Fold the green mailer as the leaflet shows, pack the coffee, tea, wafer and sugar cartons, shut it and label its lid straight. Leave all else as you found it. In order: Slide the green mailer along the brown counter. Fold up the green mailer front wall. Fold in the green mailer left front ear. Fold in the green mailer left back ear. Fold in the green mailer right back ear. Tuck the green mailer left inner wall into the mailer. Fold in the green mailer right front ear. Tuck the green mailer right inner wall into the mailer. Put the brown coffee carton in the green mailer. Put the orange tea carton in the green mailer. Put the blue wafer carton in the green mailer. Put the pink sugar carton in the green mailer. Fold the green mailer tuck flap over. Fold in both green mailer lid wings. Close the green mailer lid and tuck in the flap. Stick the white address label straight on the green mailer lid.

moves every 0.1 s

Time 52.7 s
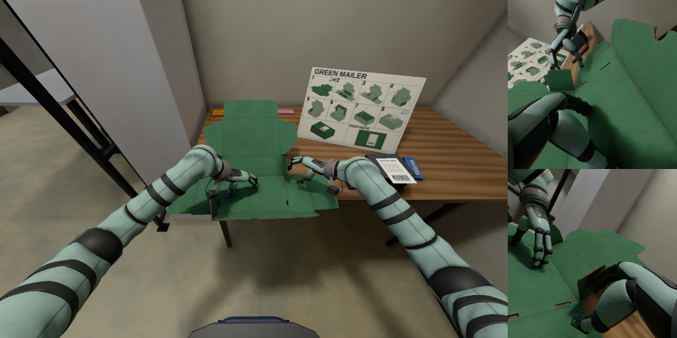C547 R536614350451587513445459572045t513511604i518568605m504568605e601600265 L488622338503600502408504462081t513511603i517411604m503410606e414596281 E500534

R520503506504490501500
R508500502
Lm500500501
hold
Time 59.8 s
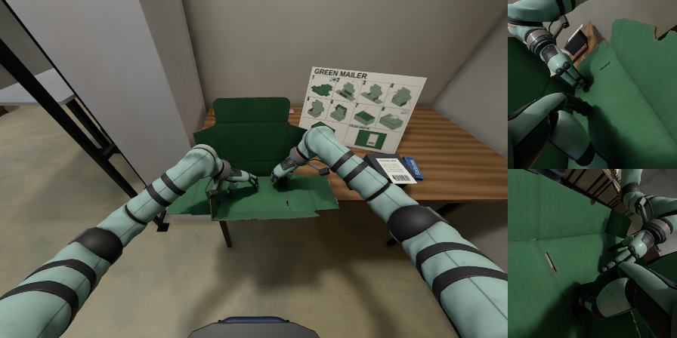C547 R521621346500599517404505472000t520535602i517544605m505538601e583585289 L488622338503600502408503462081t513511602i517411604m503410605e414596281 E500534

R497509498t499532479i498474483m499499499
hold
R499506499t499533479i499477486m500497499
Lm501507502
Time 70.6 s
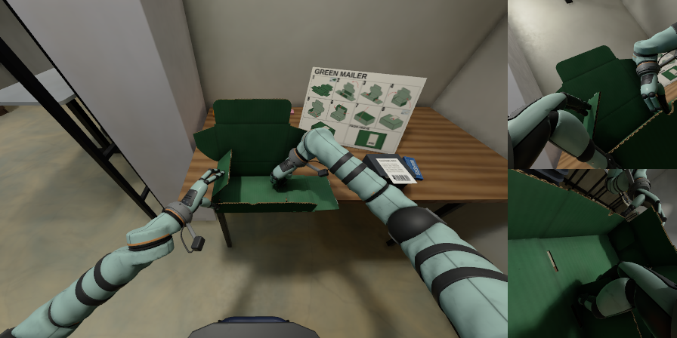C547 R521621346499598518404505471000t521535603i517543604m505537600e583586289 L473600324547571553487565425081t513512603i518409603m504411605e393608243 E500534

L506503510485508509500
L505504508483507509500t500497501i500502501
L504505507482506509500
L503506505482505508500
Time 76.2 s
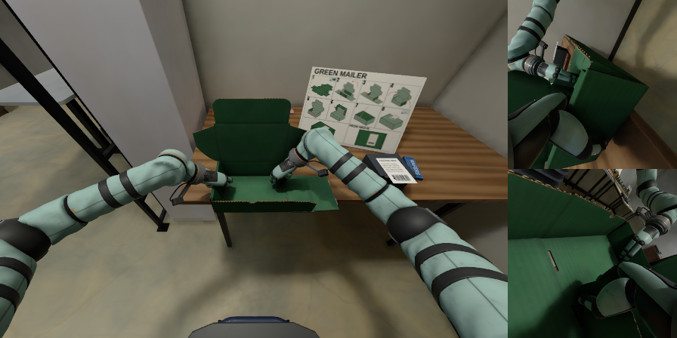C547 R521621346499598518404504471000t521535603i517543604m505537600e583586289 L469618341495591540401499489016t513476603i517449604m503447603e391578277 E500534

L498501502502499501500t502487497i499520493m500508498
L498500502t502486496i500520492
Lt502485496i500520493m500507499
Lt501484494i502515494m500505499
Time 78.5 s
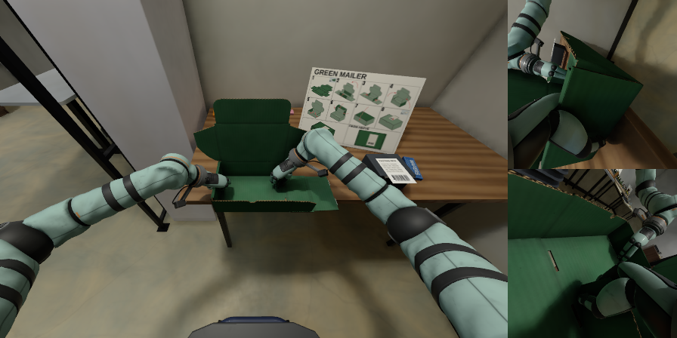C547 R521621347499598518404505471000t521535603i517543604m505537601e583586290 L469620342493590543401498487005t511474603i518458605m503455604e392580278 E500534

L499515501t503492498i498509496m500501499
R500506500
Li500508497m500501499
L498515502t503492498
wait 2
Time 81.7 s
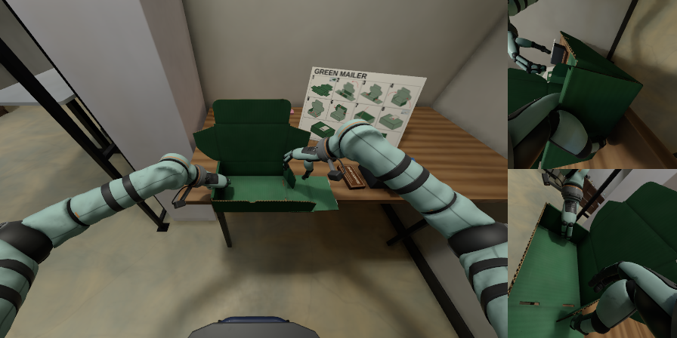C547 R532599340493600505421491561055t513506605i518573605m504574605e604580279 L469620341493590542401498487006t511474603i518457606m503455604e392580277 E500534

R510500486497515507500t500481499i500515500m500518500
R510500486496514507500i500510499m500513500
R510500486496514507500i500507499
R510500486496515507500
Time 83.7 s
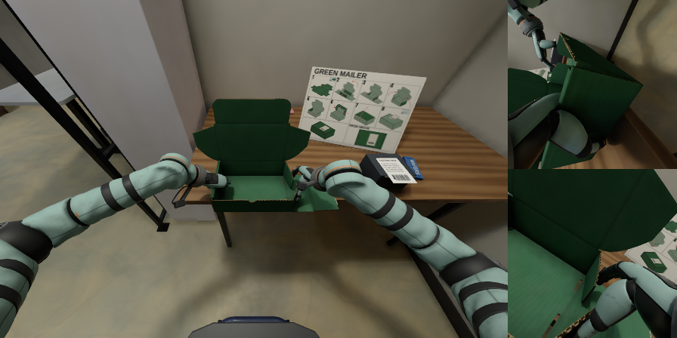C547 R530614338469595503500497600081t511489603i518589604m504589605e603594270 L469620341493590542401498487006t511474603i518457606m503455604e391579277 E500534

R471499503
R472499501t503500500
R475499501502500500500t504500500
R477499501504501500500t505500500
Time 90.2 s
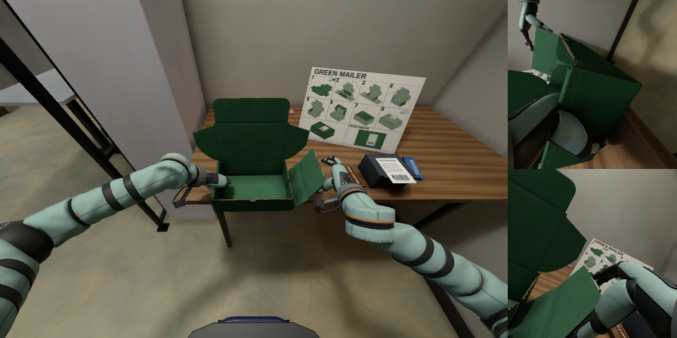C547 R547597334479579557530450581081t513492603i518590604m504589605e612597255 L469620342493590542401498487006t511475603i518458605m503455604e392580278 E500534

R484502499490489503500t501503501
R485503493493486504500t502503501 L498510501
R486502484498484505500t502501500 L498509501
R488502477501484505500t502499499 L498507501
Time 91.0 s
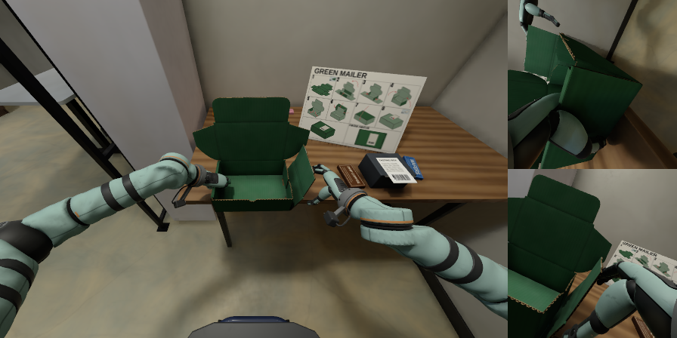C547 R539598325458581541509459591081t513491603i517590604m504589605e618591251 L469620341493590542401498487006t511474603i518458606m503455604e391579277 E500534

Rt499498500
Ri501499501
hold
Ri501499501
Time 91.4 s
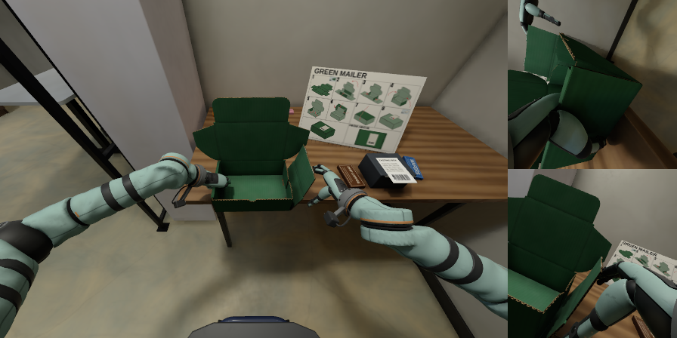C547 R539598325458581541509459591081t513489603i517589604m504589605e618591251 L469620341493590542401498487006t511474603i518458606m503455604e391579277 E500534

hold
R494501498507500500500
R488503495515500500500
R486504494518501500500i501499500e484529480
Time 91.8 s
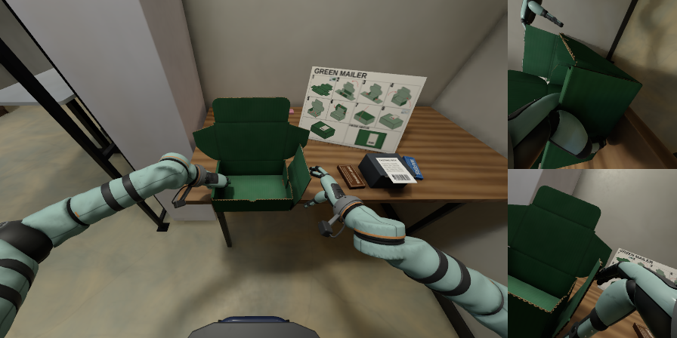C547 R536599324458574552509447584081t513489603i518589604m504589605e615596247 L469620341493590542401498487006t511474603i518458606m503455604e391579277 E500534

R485504494518501501500
R483503495516500501500
R482502497513499500500i501502499
R482500501509496499500i501504499
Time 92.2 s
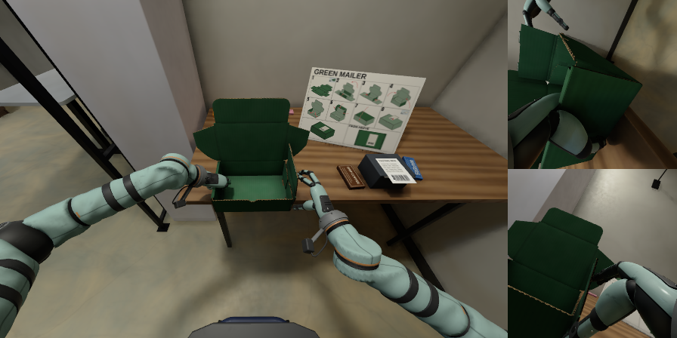C547 R529600323457561566509430571081t513489603i518585605m504589605e608607240 L469620341493590542401498487006t511474603i518458606m503455604e392580277 E500534

R483499504504493498500i501505498
R486498505499490495500i501505498
R490499506496487493500i501504498
R492500506493486492500
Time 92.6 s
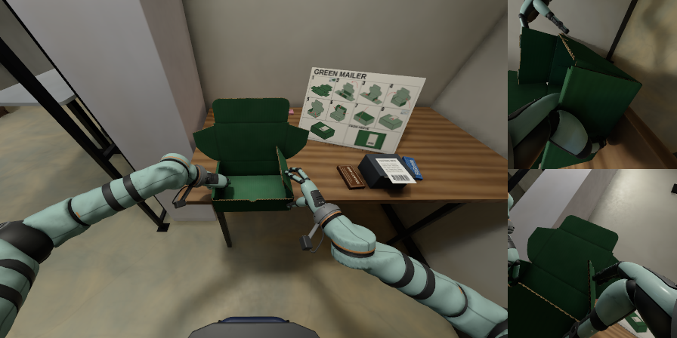C547 R523600325452566558492431572081t513489603i517587605m504589605e610603248 L469620342493590542401498487006t511475603i518458606m503455604e392580277 E500534

R493501505491487492500i502505498
R494502505488489491500e514458534
R494503506486491490500i502505498
R495504506484492490500
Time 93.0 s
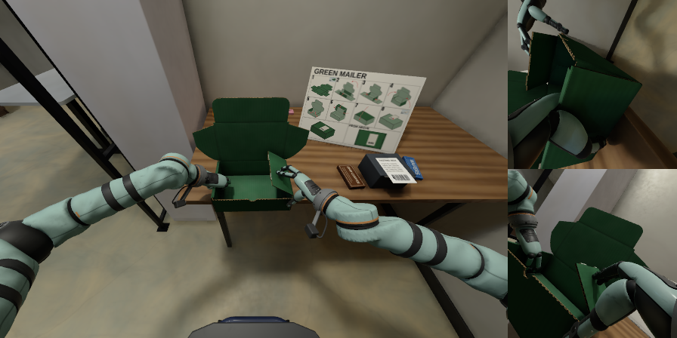C547 R521602326454581537472447580081t513489603i519590604m504589605e615586261 L469620341492590542401498487006t511474603i518458606m503455604e391580277 E500534

R495504505483493491500
R497505505483495492500i500503499
R498505504484497492500i499502499
R500505503487496493500i499500500
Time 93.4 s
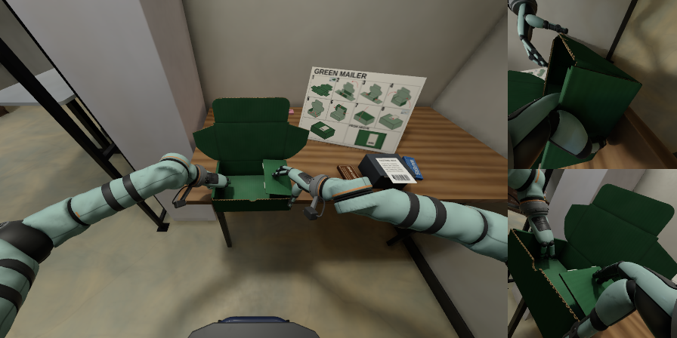C547 R520604327463592515462471588081t513489603i519591603m504591605e615572272 L469620341492590542401498487006t511474603i518458606m503455604e392580277 E500534

R501505502491494493500i499498501
R503504501497491493500i499498501m499498501
R505504500502487494500
R506504499506485494500m499497501
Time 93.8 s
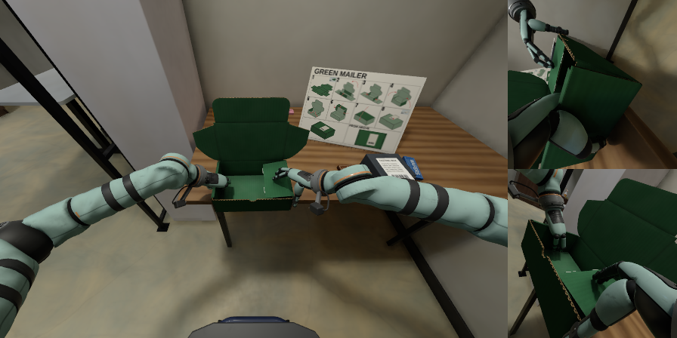C547 R522606327470595508446476581081t513489603i518589604m504592605e615565275 L469620341492590542401498487006t511474603i518458606m503455604e392579277 E500534

R505503499507485494500
R503501500504490497500m499496501
Rm500495501
hold
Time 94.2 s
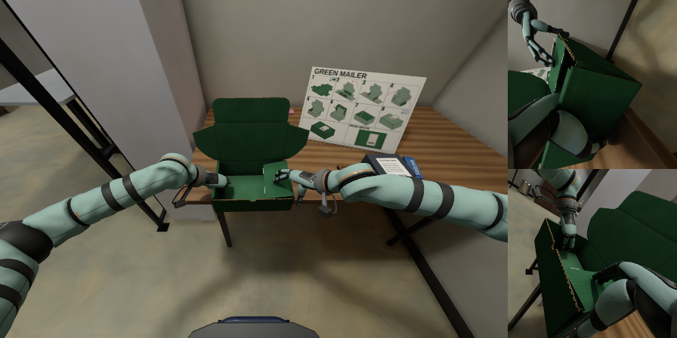C547 R524607327473596510436474572081t513489603i518589604m503592605e616563274 L469620341492590542401498487006t511474603i518458606m503455604e392579277 E500534

Rm500494501
Rm500495501
Rm500495501
hold
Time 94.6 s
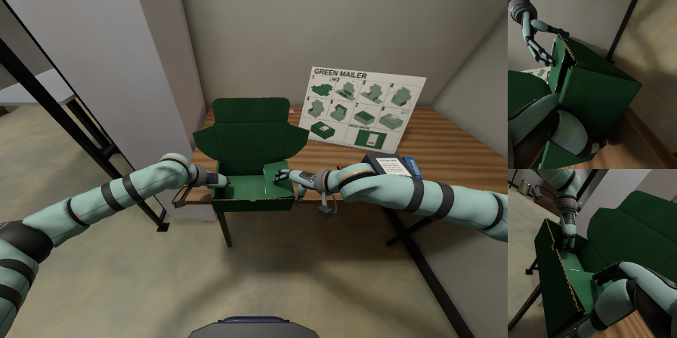C547 R524607327473596510436474572081t513489603i518589604m503590605e616563274 L469620341492590542401498487006t511474603i518458606m503455604e392579277 E500534

Rt500501501i500499501m501496501
R499501503500494498500t500507501i500494501m501493500
R499501508502487496500t500512501i500489501m501488500
R499501511503483496500t500513501i500486501
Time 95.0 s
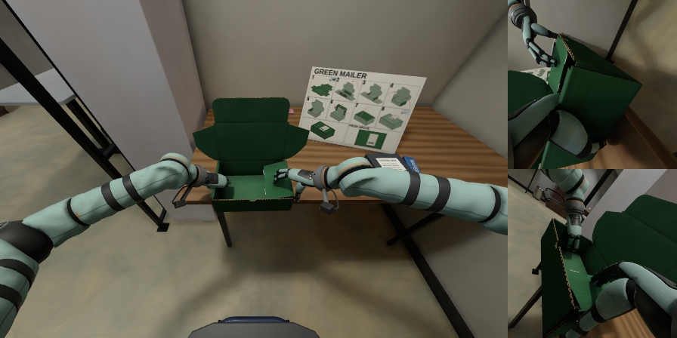C547 R524607329475596509426475563074t513496604i518581605m504583605e615560275 L469620341492590542401498487006t511474603i518458606m503455604e392579277 E500534

R499500512502482496500i500488500m500488500
R499500513502483496500t500507499i500489500m500488500
R499500513503483496500t500504498i500489500m499488500
R498501512503483496500t500507499i500488500m499501500
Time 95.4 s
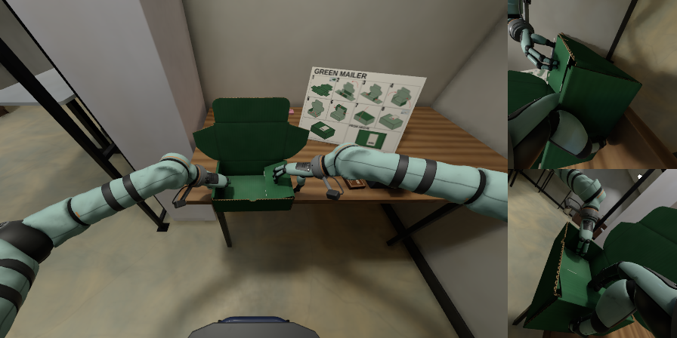C547 R523607335478597507411477540051t513506604i518567606m504572605e612557280 L469620341492590542401498487006t511474603i518458606m503455604e392579277 E500534

R498501511502485496500t500511500i500488500
R498502509501489496500t500512500i500496500
R497504508500493496500t500508500i500502499
R497505508500495497500t500505500i499494499m500496500
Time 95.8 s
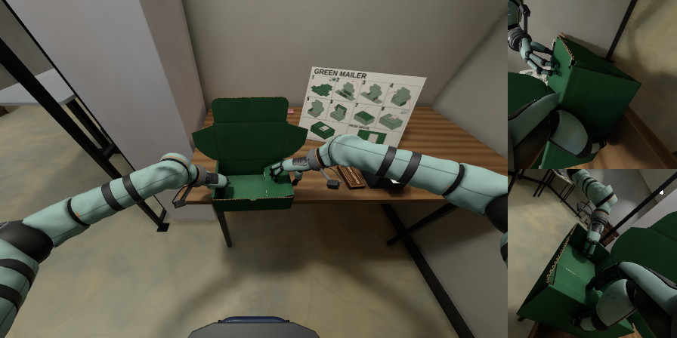C547 R522608338482598505405481525046t513512605i518563605m503577605e607559284 L469620341492590542401497487006t511475603i518458605m503455604e391579277 E500534

R496505508499497497500 Lm500501500
R495506507499498496500
R496506506500497496500t500506499i500496499 Li499507497
R497507505502497496500
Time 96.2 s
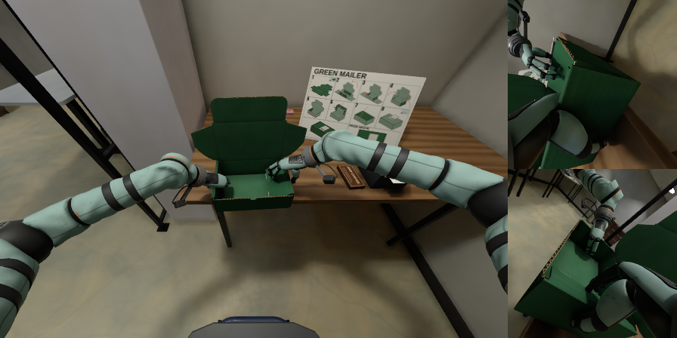C547 R521610341486599504403486521043t513510605i518558605m503572605e603560287 L469620341492590542401497487006t511475603i517458605m503456604e392579277 E500534

R499509504503497496500t500510499m500499500
R499510502503497496500
R499509501504497496500t500513499i499497500m500497500
R500509500505497496500t501513499i499495500m500496500
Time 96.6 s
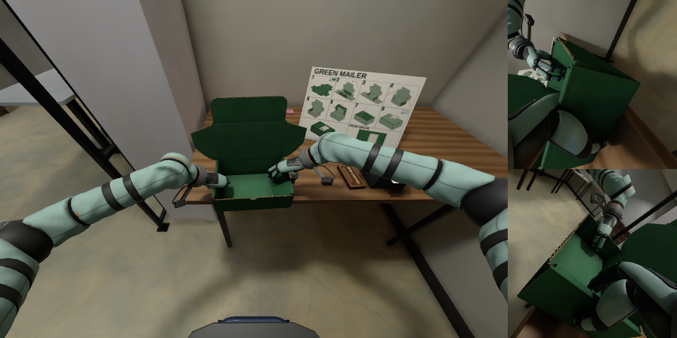C547 R522613342491599509402490516038t512513604i518557604m503571605e601561288 L469620341492590542401497487006t511475603i517458605m503456604e392579277 E500534

R500509500505497496500t501514498i499494499m500496499
R501510501506497496500t501515497i500493499m500496499
R501510501507498496500t501516497i500493499m500496499
R502509501508498496500t501515497i500494499m500496500
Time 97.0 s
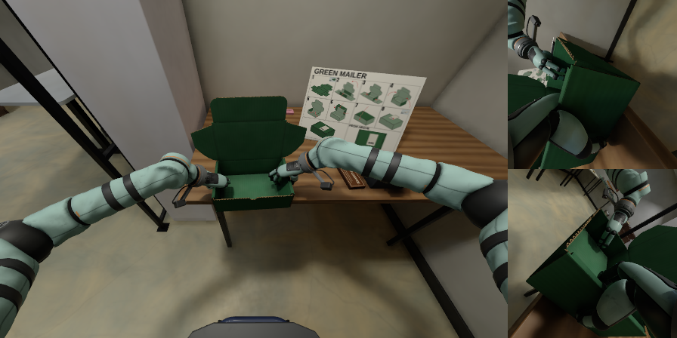C547 R523616343496598518401494511027t512519604i517552604m503566604e602562288 L468620341492590542401497487006t511475603i517458605m503456604e392579277 E500534

R501509500508498496500t502515497i500493499m500496500
R501508501505499497500t502516497i500491498m500496500
R501507501t502516496i500489497m500496499
Rt502516496i499487496
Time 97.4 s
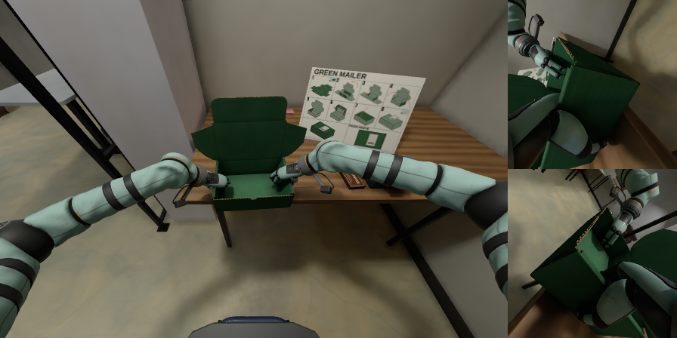C547 R524617343499597524401496509024t512521604i518554605m503561604e603562288 L469620342492590542401497487006t511475603i517458605m503455604e392580278 E500534

Rt502517495
Rt502518495i499486495m500499500
R501506501502500498500e500499500
R502506502505499497500t503520494i500484495m500498500
R503506502507499497500
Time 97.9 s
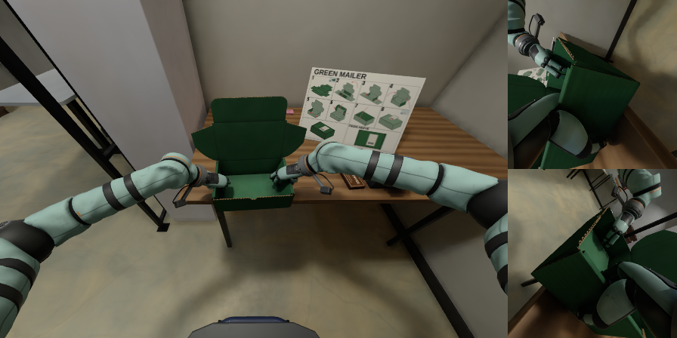C547 R524617343500596528400497509023t513522604i518554605m504559604e603561288 L469620342492590542401497487006t511475603i517458605m503455604e392580278 E500534

R504506502508500497500t502521493i499483494
R504506502508500496500t501521493i498481493m500499500
R505505502507499496500t501522492i498479492
R505505503505499497500t501522492i498478491m500498499
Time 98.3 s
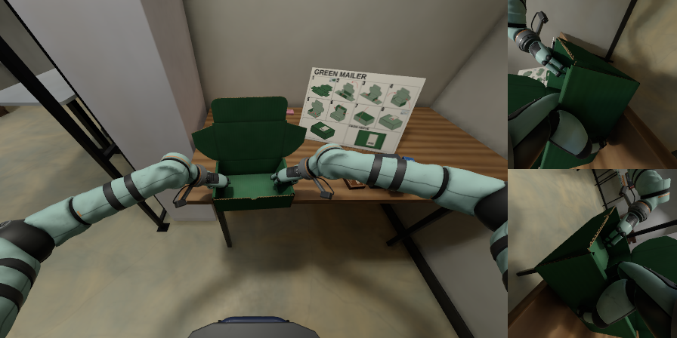C547 R525617343502592538400499507021t514524603i520556605m504559604e605561286 L469620342492590542401497487006t511475603i517458605m503455604e392580278 E500534

R505505503503500498500t501522491i497476491m500497499
R505505503502501498500
R505505503502501498500t500524490i495475490
Ri496474489m500497499
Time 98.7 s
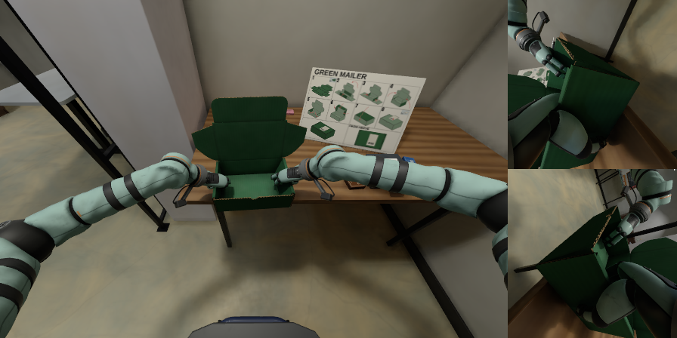C547 R525617344502591541400499507020t515525603i521557605m503558603e606561286 L469620342492590542401497487006t511475603i517458605m503455604e392580278 E500534

R504505503501500498500t501525490i496473489m500496499
Rt500526489i494473488
R505505502t500527488i495472488
Rt502527487i498471487m501495498
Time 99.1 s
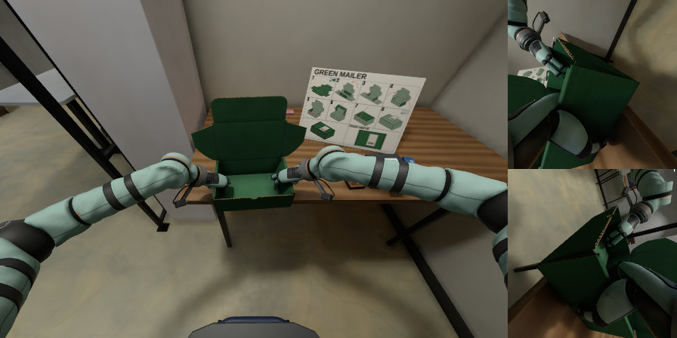C547 R525617344502591542400499507020t514525603i519556605m503558603e606561286 L469620342492590542401497486006t511475603i517458605m503455604e392580278 E500534

hold
Rt502528486i498470486
R502504503
Rt503530485i499473487m500494499
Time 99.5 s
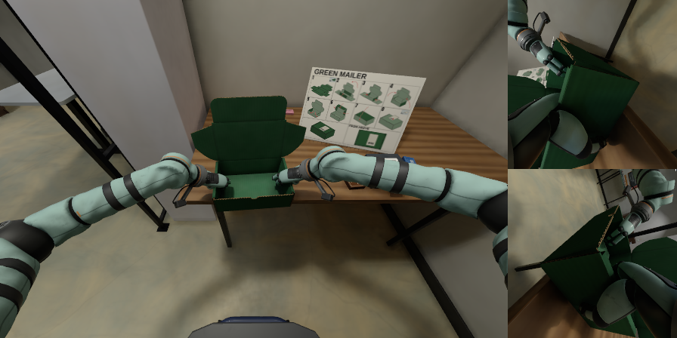C547 R526618344503591542400500507007t513530601i517545602m504554602e605561285 L469620342491590542401497486006t511475603i517458605m503456604e392579278 E500534

R498501501t504529485i499478490m500494499
R497500500
Rt505530484i498476488m500496499
Rt505531483i498476487
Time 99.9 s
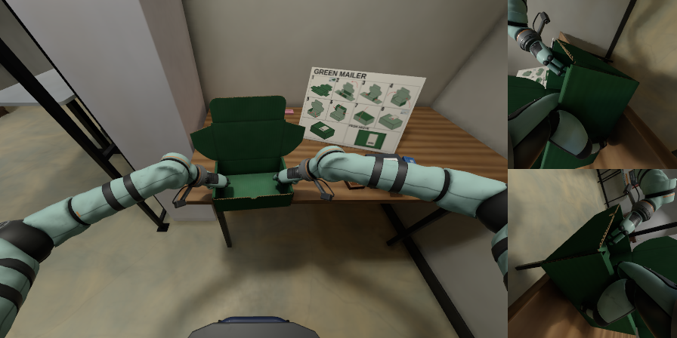C547 R525617344504591542400501507004t512530602i518545604m504549601e605561286 L468620341491590542401497486006t511476603i517458605m503456604e392579278 E500534

hold
hold
R498506500501501498500t505530484i498479488m500499500
R498510500502501497500t504524490i499483492m499501501
R498512500t503518493i499487494m499503501
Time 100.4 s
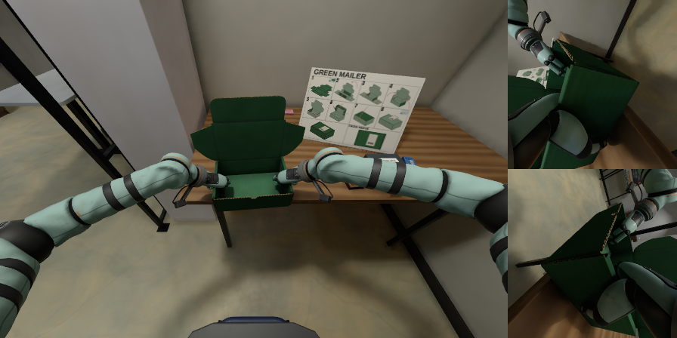C547 R525618344506590544400502508005t511529603i517544604m504549602e605562286 L468621342491590542401497486006t511476603i517458605m503456604e392580278 E500534

R498514501t503515495i499489495m500504502
R499516501t504513496i500491496m500504502
R499515501t504511497i499492497m500504501
R498513501t504509498i500492497
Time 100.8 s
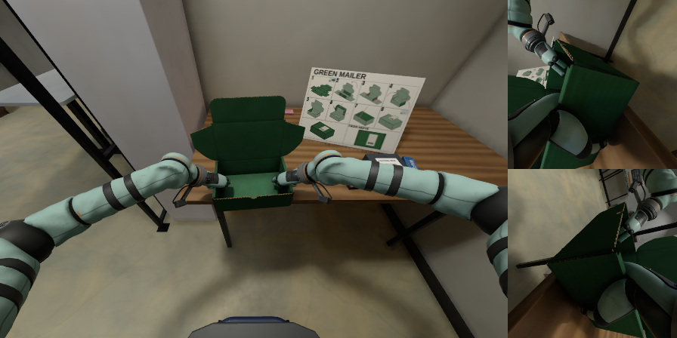C547 R525620344505590543400502508008t510529603i517545604m504554604e604563286 L468621342491590542401497486006t511476603i517458605m503456604e392580278 E500534

R498514501t504509498i500493498
Rt504508498
R499513501i500494498m500501501
Rt504508498
Ri499495498
R499512501t504507498
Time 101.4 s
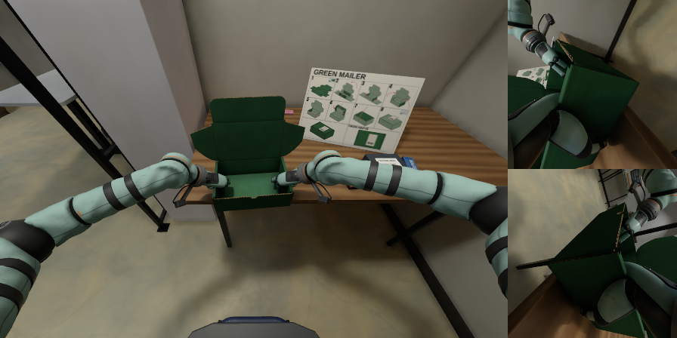C547 R525621344504590543400501507010t509528603i518544605m503556604e604563287 L468621342491590542401497486006t511476603i517458605m503456604e392580279 E500534

R499509501 L499505501
R499505501 L500503501
R500501502 L500501501
R500498503502502498500 L501500504
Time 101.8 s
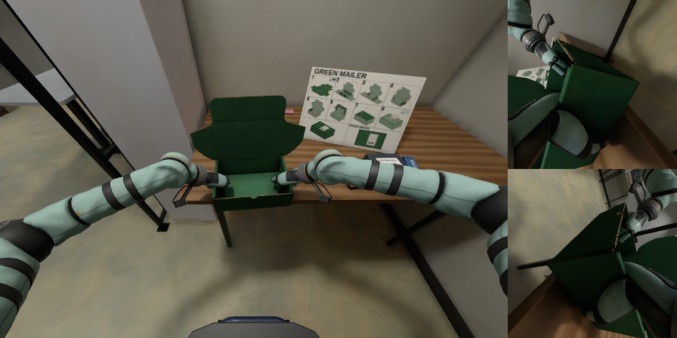C547 R525620344505591542400502507010t510528603i517545605m503556604e604563286 L469620341491590542401497487006t511476603i517458605m503456604e392579278 E500534

R505498510 L506500511501501500500
R510498516501503499500 L511500518501502500500
R513498519 L514500522501502500500
R514499519500503499500 L515500524500502500500
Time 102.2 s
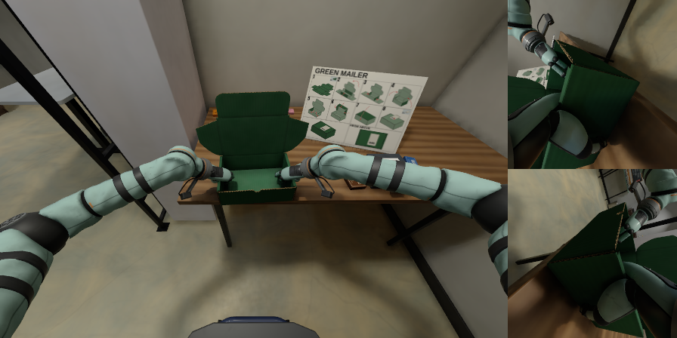C547 R529620349506590543401502510010t511528603i517546605m503556604e605562285 L472620348492590543401497489006t512476603i517458605m503456604e398579281 E500534

R514499520500504498500 L515500525500502500500
R513499520 L515500524501502500500
R513499520501503499500 L514500523501502500500
R512500519501503499500 L514501523500502500500
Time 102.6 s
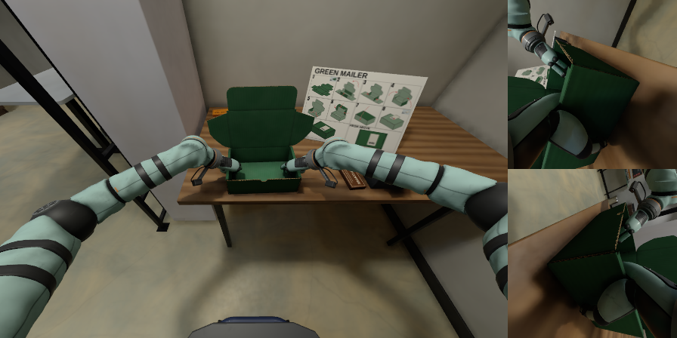C547 R535620358508590543401502513010t511528603i517546605m503556604e603562286 L478620359494590543400497492006t512476603i517458605m503456604e408579288 E500534

R510502515500503499500t502506499 L511502519500502501500
R507503510 L508504513
R504502505 L505504506501500500500
hold
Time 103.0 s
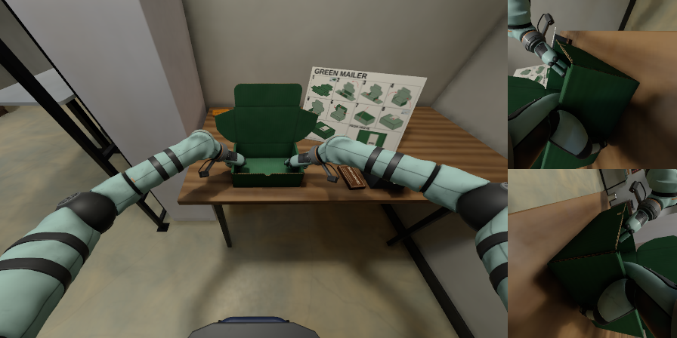C547 R538620364508590543401502515010t511529603i517546605m503556604e601564287 L482620366495590543400497494006t512476603i517458605m503456604e415578292 E500534

hold
R500501501t501504499i500495498
R500500501t500501500i500498500
R500498501t500499500i500501500m500501500
R500496500t500498500m500502500
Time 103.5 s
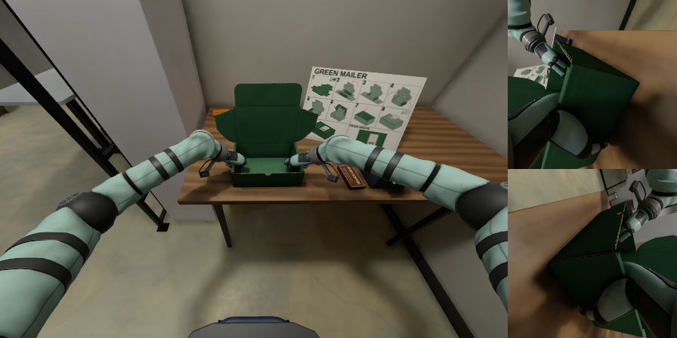C547 R539620364509590543401502515011t510528603i518547606m503556604e601564287 L482620366495590543400497494006t512476603i517459605m503456604e415578292 E500534

R499493500499501499500t500498500i500502499m500503500
R499489500497500500500t500498500i500502500m500503500
R499478502495500503500t501494500i500507500m500506500
R500468503492500504500t502486500i500517500m500511500e495485507
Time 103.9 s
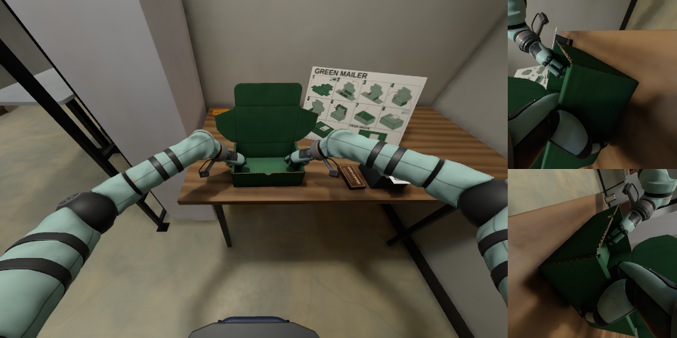C547 R538615364507592539401501515018t510525604i518550605m503559604e601561288 L482620366495590543400497494006t512476603i517458605m503456604e415578292 E500534

R500464504490499504500t502480501i500521500m500516501e492483508
R502465504490499505500t502480501i500522500m500518501
R512470499491498504500t501481501i500520500m500519501
R523477495493496502500t500487500i500515500m500514500
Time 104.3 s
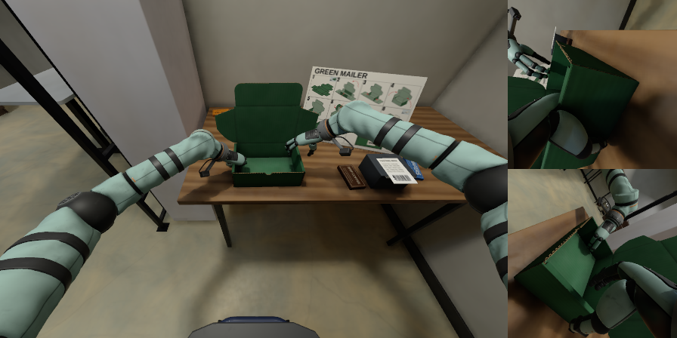C547 R541600365500597526401497513062t513503605i518575606m503579606e600554290 L482620366495590543400497494006t512476603i517459605m503456604e415578292 E500534

R534487491494495500500m500507500 Lt501491498
R542495489494494499500m500500499
R548502488494493499500m500497500
R551506488495493499500
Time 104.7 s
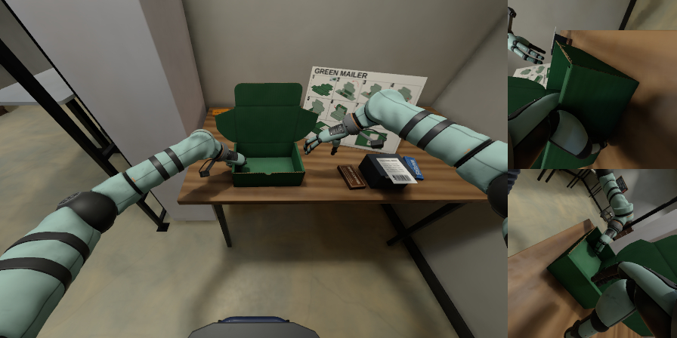C547 R558597360498598517400498504077t512495605i518584606m503585605e605553286 L482620366494590543400497494006t511476604i517459605m503456604e415578292 E500534

R550509488495493498500m500499500e506501495
R548509489494493498500e501503499
R548509489494494498500e498511501
R545510490495494498500e495515503
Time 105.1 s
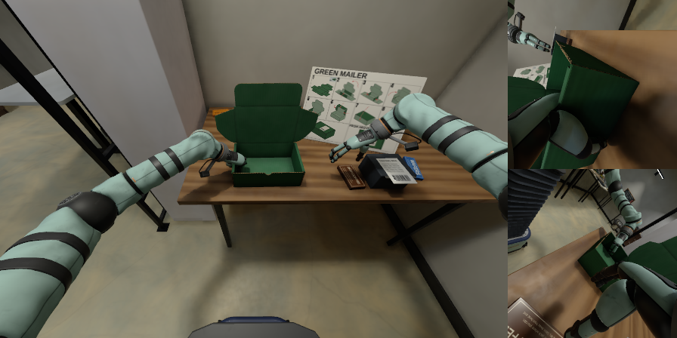C547 R579601355498599510400499494076t512495605i518584606m503584605e608556283 L482620366494590543400497494006t511476604i517459605m503456604e415578292 E500534

R528506493497496499500e494510504
hold
hold
hold
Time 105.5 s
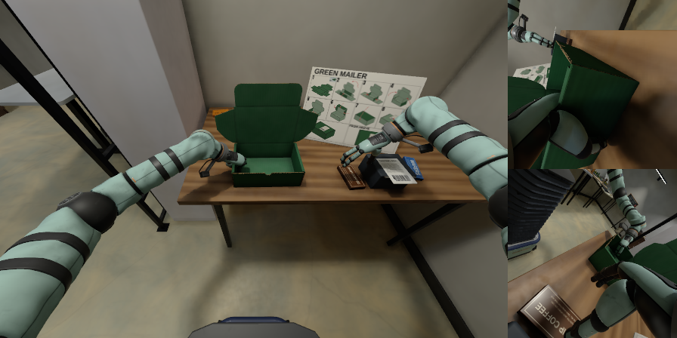C547 R586603354498600507400499491076t512495605i518584606m503584605e607558284 L482620366494590543400497494006t511476604i517459605m503456604e415578292 E500534

hold
R504514501500500499500
R507529502e487519508
R505534501e486523508
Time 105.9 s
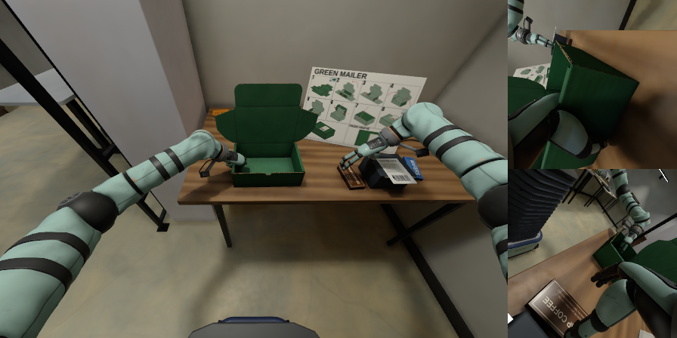C547 R588609355499600507400500491076t512495605i518584606m503584605e605562285 L482620366494590543400497494006t511476604i517459605m503456604e415578292 E500534

R502533500e487517507
R500526500e489511506
R499516499e492509505
R499507499e494505503
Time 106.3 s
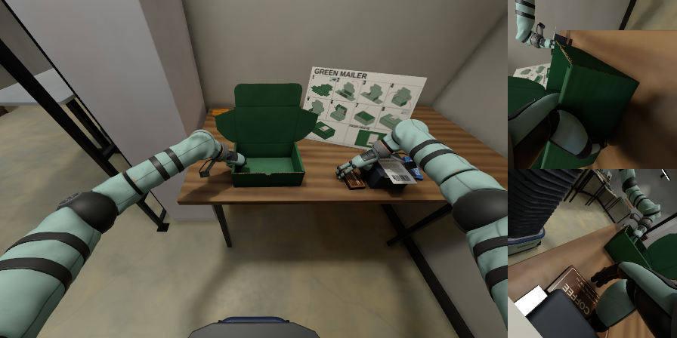C547 R589621355499600507400500491076t512495605i518584606m503584605e601568286 L482620366494590543400497494006t511476604i517459605m503456604e415578292 E500534

R499502499e496501503
R499499499e497500503
Re497500503
hold
hold
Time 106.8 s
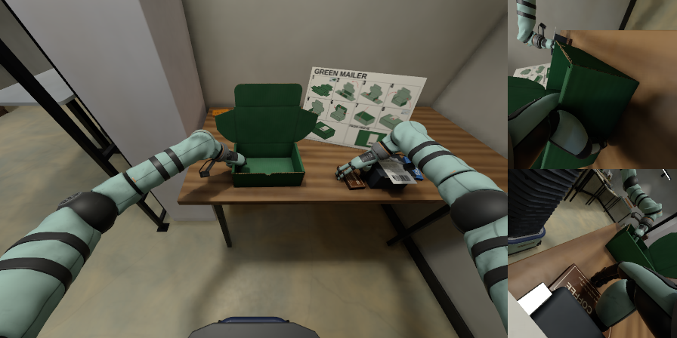C547 R589622355499600507400500491076t512495605i518584606m503584605e601568286 L482620366494590543400497494006t511476604i517459605m503456604e415578292 E500534

R499498498
hold
hold
hold
Rt501505500i500496500m500495500
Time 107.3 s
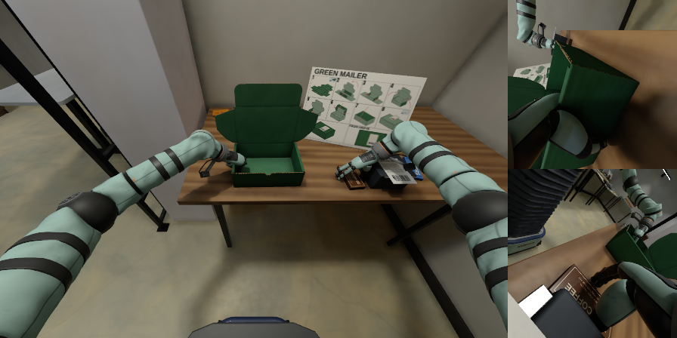C547 R589622355499600507400500491076t512495605i518584606m503584605e602568286 L482620366494590543400497494006t511476604i517459605m503456604e415578292 E500534

hold
R500499499i500496500m500495500
R501499499t500504500i500497500m500495500
R501498499t500505500i500496500m500495500
